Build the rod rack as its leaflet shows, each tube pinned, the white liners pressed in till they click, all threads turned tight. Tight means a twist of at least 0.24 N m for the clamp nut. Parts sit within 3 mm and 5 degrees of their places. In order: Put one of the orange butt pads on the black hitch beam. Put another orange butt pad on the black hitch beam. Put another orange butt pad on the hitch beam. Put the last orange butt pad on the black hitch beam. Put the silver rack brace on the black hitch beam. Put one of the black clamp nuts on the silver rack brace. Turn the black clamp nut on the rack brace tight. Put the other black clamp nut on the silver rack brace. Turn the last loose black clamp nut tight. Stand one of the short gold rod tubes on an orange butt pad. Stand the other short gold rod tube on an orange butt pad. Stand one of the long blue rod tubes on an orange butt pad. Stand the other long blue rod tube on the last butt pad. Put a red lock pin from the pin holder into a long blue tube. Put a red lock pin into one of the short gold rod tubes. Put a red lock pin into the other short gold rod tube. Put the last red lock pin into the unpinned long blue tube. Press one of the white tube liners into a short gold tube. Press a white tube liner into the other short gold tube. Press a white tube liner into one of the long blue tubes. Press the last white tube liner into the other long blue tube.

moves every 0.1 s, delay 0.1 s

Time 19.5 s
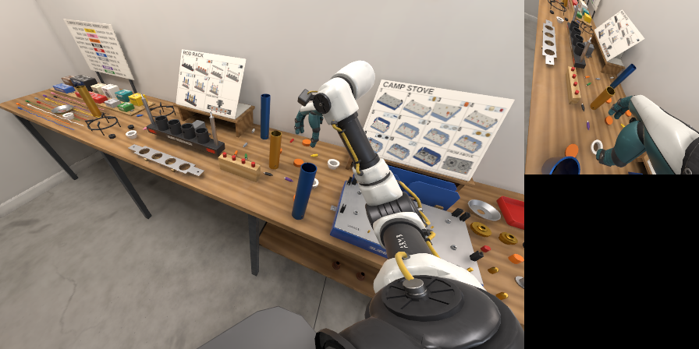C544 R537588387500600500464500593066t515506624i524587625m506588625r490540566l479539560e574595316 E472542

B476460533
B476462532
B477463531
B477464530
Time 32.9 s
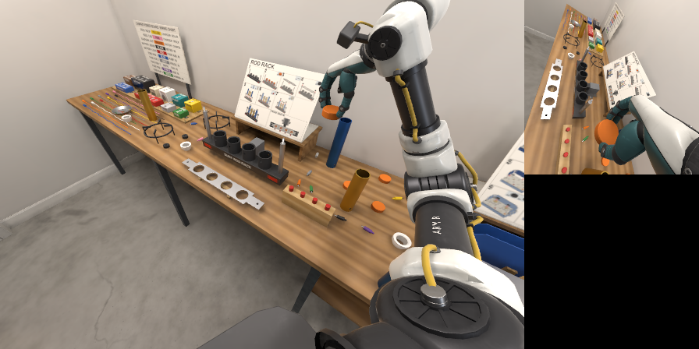C544 R546557374500600500464500593043t515517624i524574625m506575625r490543556l478542551e588574318 E472542

B549523489
B547523490
B545522490
B542520491
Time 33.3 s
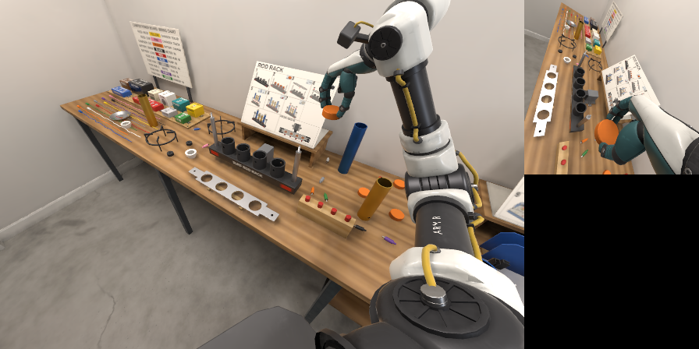C544 R546557374500600500464500593043t515517624i524574625m506575625r490543556l478542551e588573318 E472542

B539518492
B537517492
B533516493
B529514494
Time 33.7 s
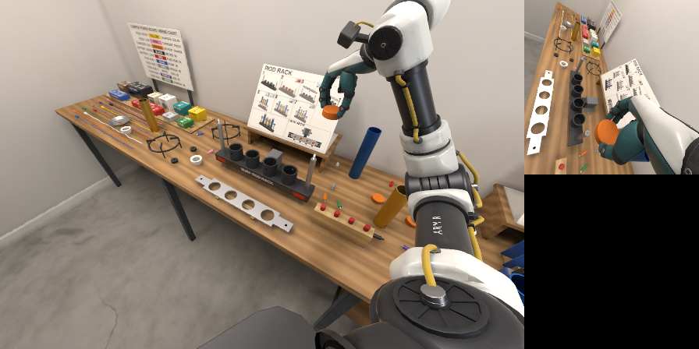C544 R547557374500600500464500593043t515517624i524574625m506575625r490543556l478542551e589573318 E472542

B526513495
B522511495
B519509496
B515506497
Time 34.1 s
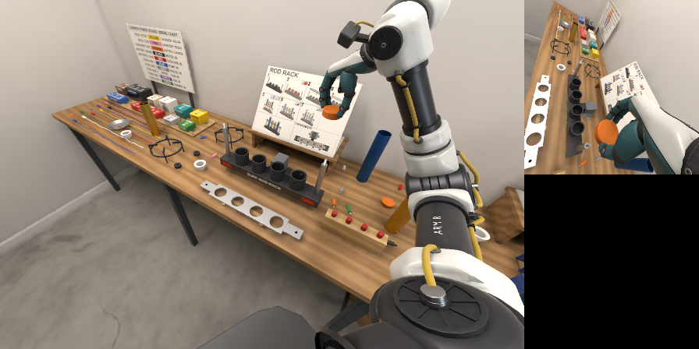C544 R547557374500600500464500593043t515517624i524574625m506575625r490543556l478542551e589573318 E472542

B510505498
B506503498
hold
hold
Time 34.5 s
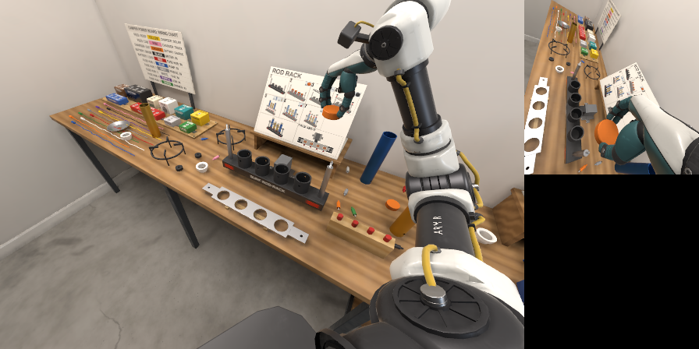C544 R547557374500600500464500593043t515517624i524574625m506575625r490543556l478542551e589573317 E472542

hold
hold
hold
R495517505500506500500
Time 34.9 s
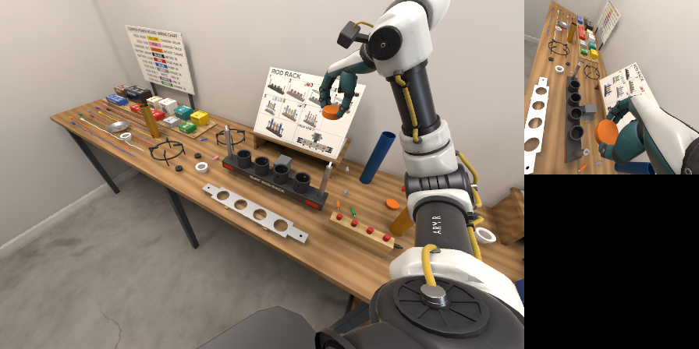C544 R546557374500600500464500593043t515517624i524574625m506575625r490543556l478542551e588574318 E472542

R492537509500512500500
R490551512500516500500
R490551513500516500500
R489551513500516500500
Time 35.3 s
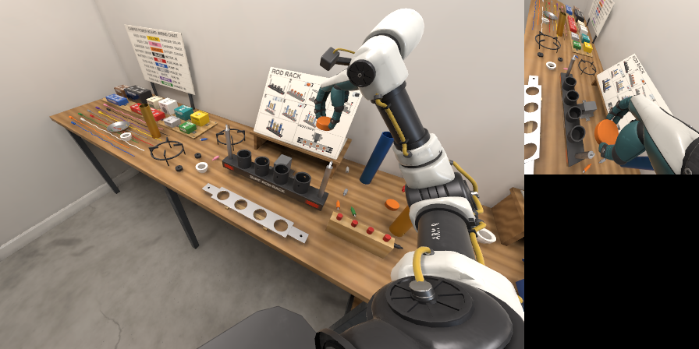C544 R544569377500600500476500597043t515517624i524574625m506575625r490543556l478542551e590579315 E472542

R488551513500516499500
R489551512500517499500
R489552512500517499500
R491552512500517499500
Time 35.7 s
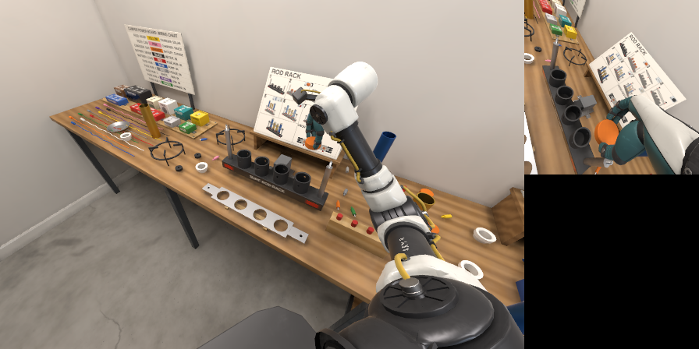C544 R541589382499600500497500600043t515517624i524574625m506575625r490543556l478542551e576599314 E472542

R491551511501516499500
R492552510501516499500
R493549508500515499500
R495533505500510499500
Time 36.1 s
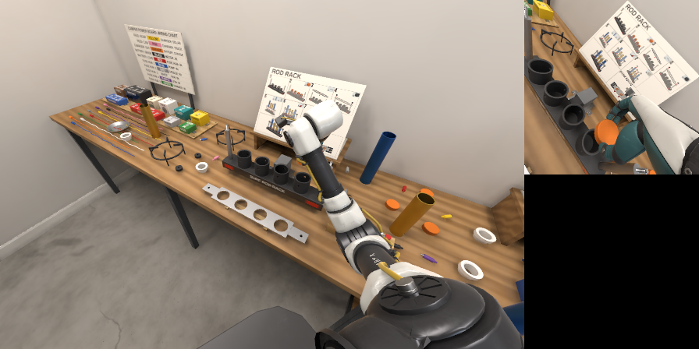C544 R538610387499600500519500598043t515517624i524574625m506575625r490543556l478542551e559614308 E472542

R497513502
hold
hold
hold
